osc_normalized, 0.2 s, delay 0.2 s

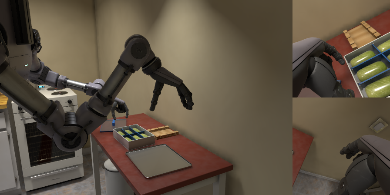R 549 -84 337, 0 -1 -100, 100 1 0, 96, tips 15 -12 123, 26 105 124, 5 106 125, -16 106 122, -40 102 103. L 426 548 112, 6 -20 -98, -95 -32 0, 37, tips 15 -11 124, 24 -82 126, 5 -43 74, -11 -40 66, -27 -38 59. Base. Camera 336 -833 553, 17 96 -23, 98 -18 -2

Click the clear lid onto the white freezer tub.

[0.000, 0.000, 0.000, 0.000, 0.000, 0.000, -1.00, 0.000, 0.000, 0.000, 0.000, 0.000, 0.000, 0.000, 0.000, 0.000, 0.000, 0.000, 0.000, 0.000, 0.000, 0.000, 0.133, -0.181, -0.023, 0.009, 0.130, 0.011, 0.23, 0.000, 0.000, 0.000, 0.000, 0.000, 0.000, 0.000, 0.000, 0.000, 0.000, 0.000, 0.000, 0.000, 0.000, 0.000, 0.000, 0.000, 0.000]
